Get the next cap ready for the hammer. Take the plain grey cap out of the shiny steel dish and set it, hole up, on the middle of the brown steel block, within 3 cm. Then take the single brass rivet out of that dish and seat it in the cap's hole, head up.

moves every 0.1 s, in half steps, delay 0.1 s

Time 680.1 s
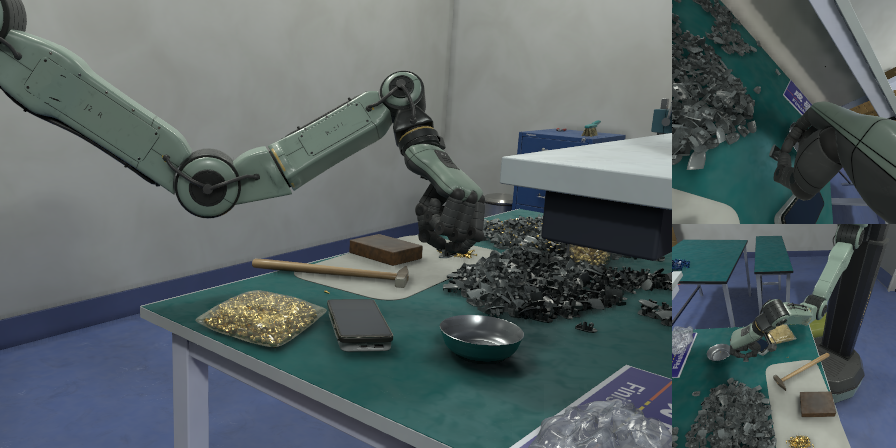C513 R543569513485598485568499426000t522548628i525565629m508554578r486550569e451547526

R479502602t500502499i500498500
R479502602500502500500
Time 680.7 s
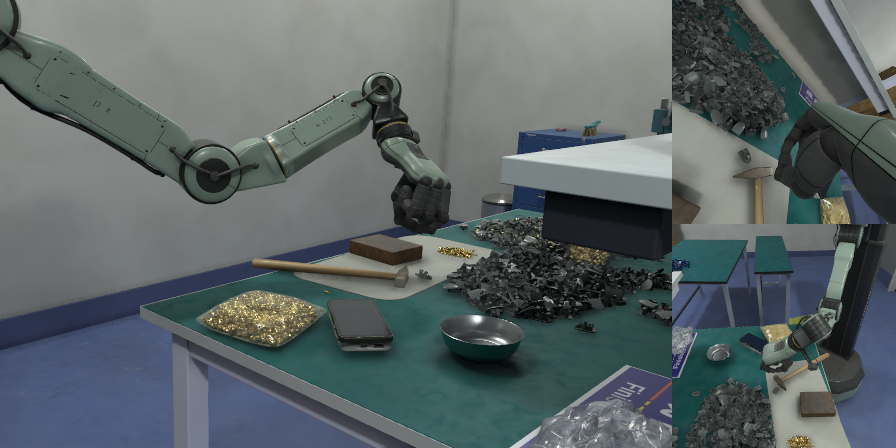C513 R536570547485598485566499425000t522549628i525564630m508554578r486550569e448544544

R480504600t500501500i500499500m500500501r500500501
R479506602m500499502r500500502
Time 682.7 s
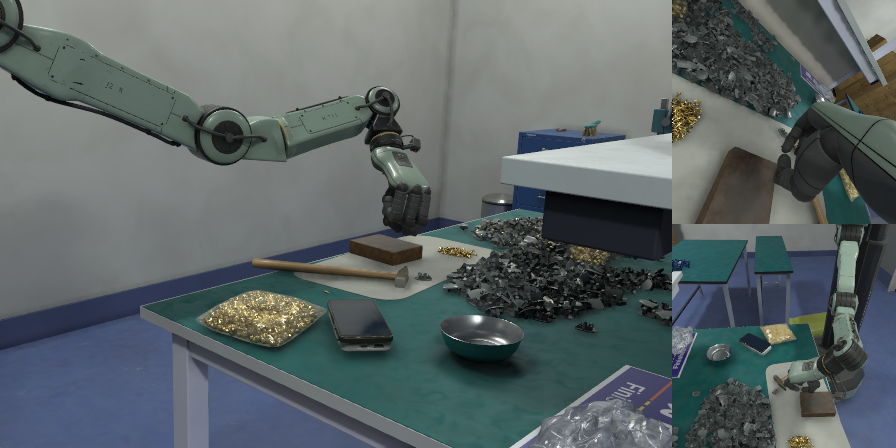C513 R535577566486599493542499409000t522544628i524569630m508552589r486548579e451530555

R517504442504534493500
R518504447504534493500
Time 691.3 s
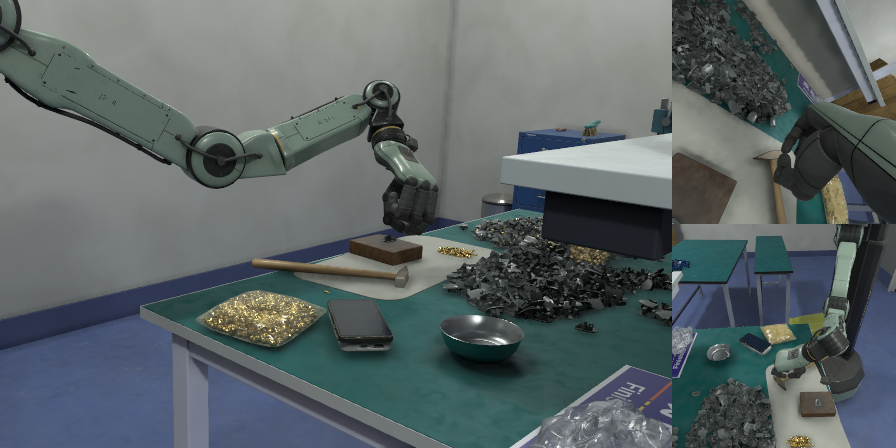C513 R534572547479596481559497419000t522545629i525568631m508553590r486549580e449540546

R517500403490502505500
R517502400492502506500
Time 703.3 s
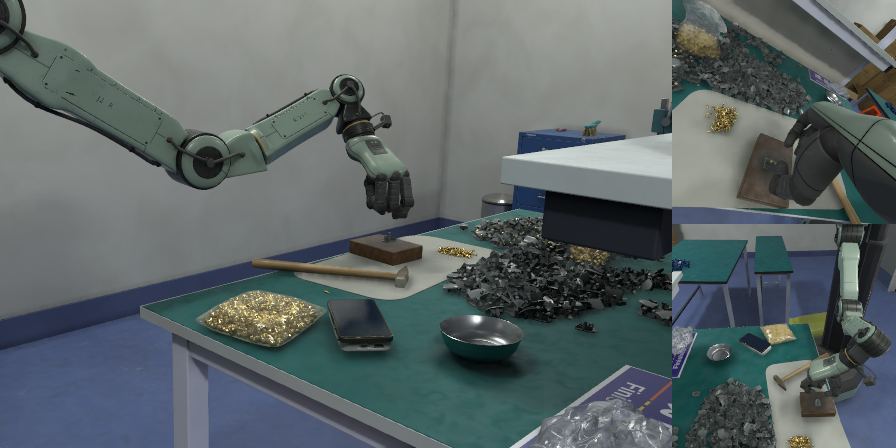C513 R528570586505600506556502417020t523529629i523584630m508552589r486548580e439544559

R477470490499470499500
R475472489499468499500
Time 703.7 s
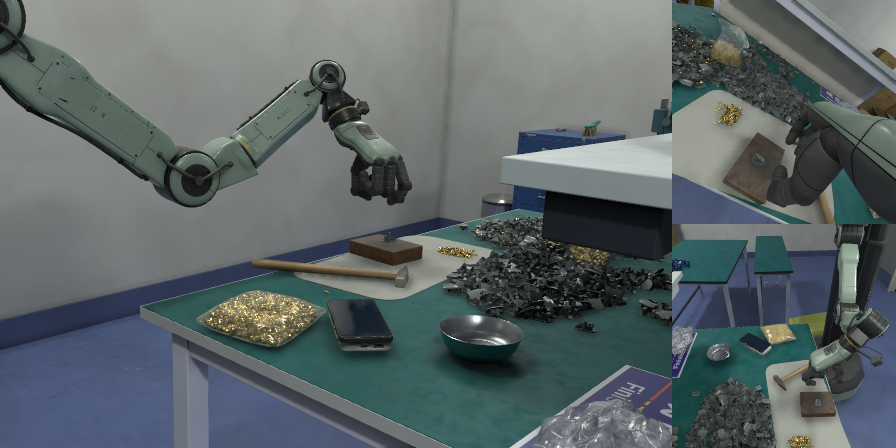C513 R523564583505600505574500433025t522526629i522587630m508552589r486548580e434551556

R491490498500490500500
hold
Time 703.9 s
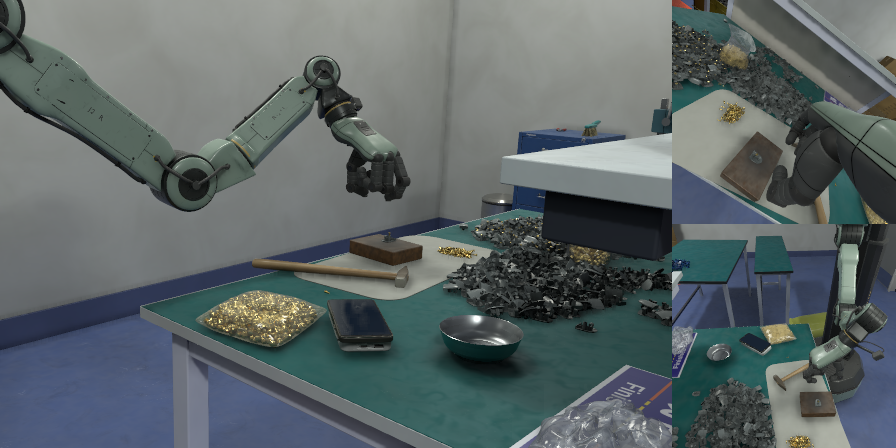C513 R522562583504600506577500436025t522526629i522587630m508552589r486548580e434552555

hold
hold
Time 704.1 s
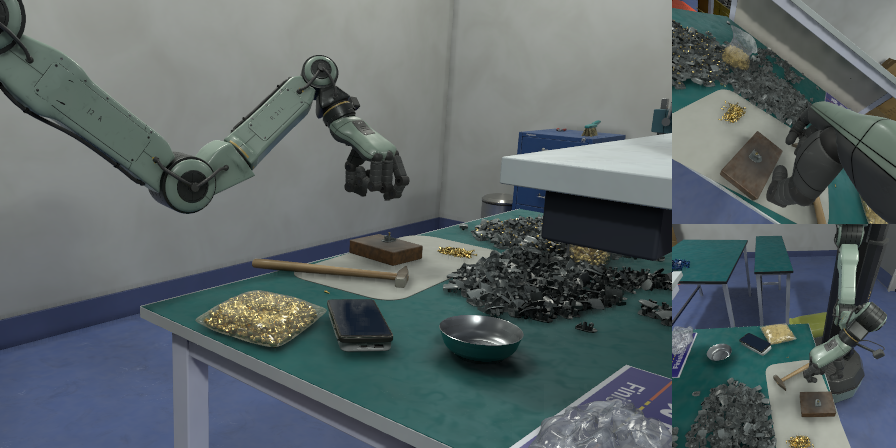C513 R522562583504600506577500436025t522526629i522587630m508552589r486548580e434552555

hold
hold
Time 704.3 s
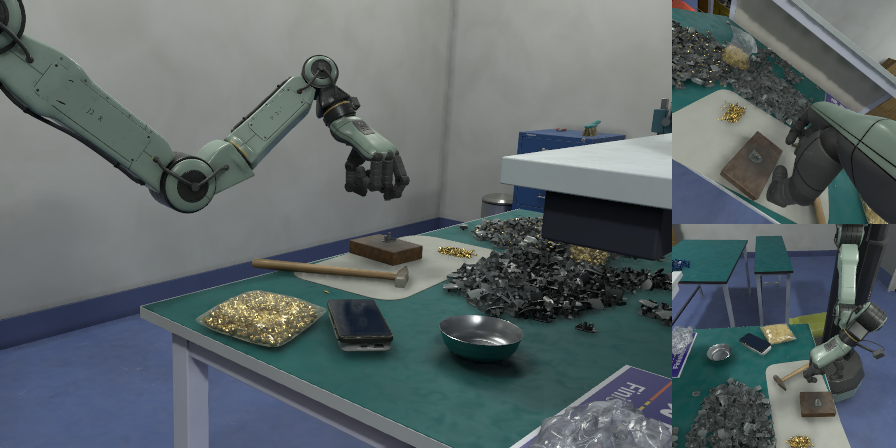C513 R522562583504600505577500436025t522526629i522587630m508552589r486548580e434552555

hold
hold
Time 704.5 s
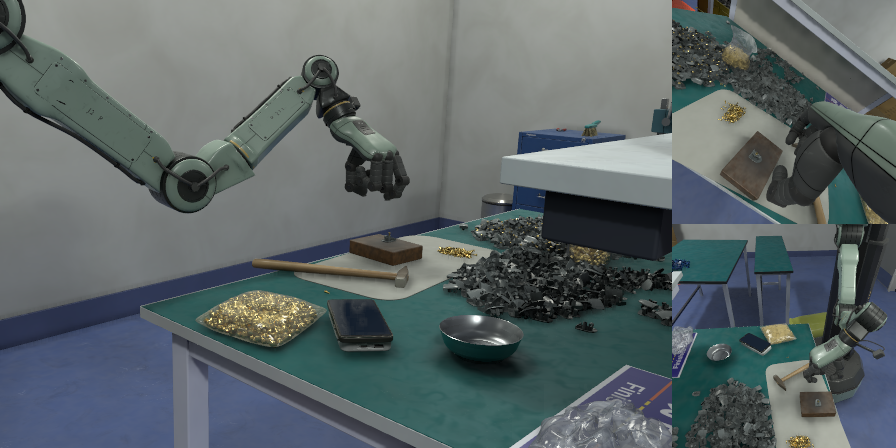C513 R522562583504600505577500436025t522526629i522587630m508552589r486548580e434552555

hold
hold
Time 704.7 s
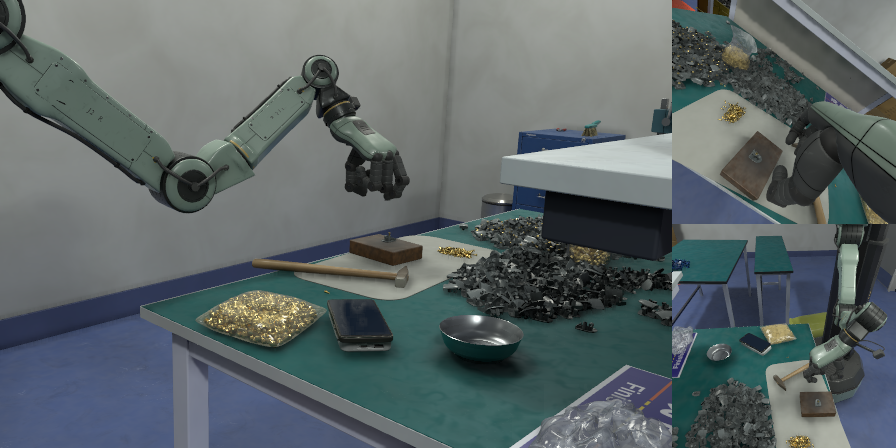C513 R522562583504600505577500436025t522526629i522587630m508552589r486548580e434552555

hold
hold
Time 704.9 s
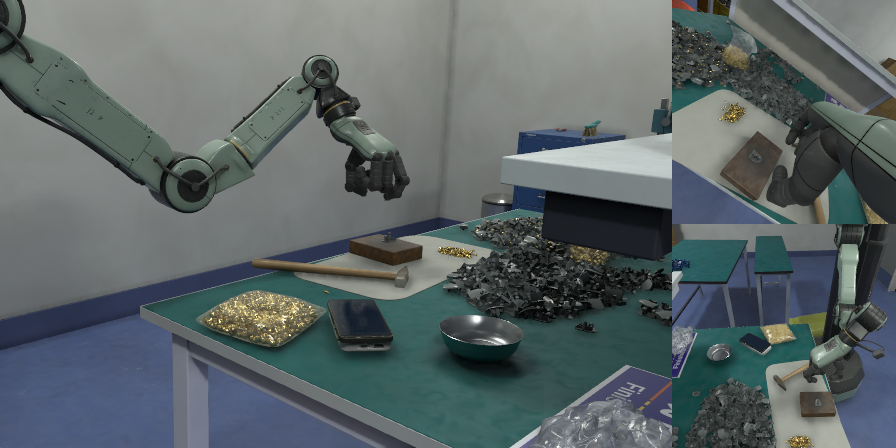C513 R522562583504600505577500436025t522526629i522587630m508552589r486548580e434552555

hold
hold
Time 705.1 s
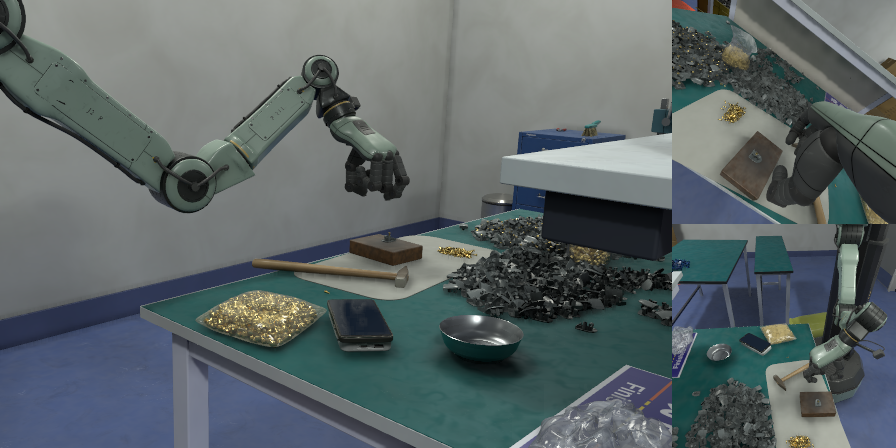C513 R522562583504600505577500436025t522526629i522587630m508552589r486548580e434552555

hold
hold
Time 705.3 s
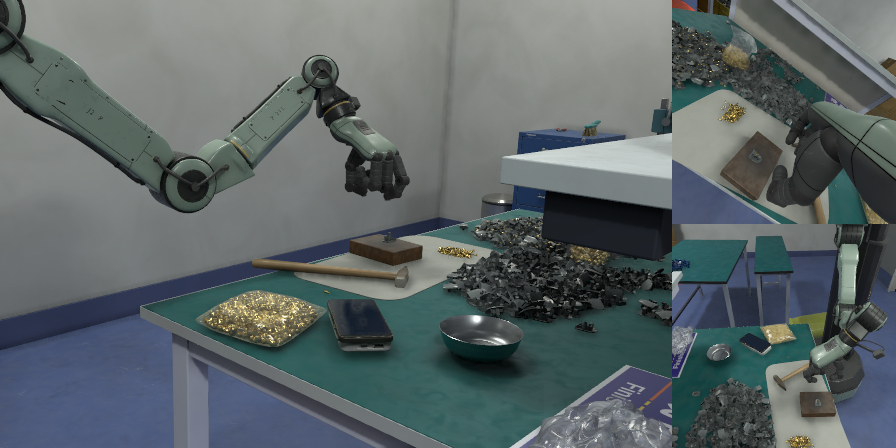C513 R522562583504600505577500436025t522526629i522587630m508552589r486548580e434552555

done
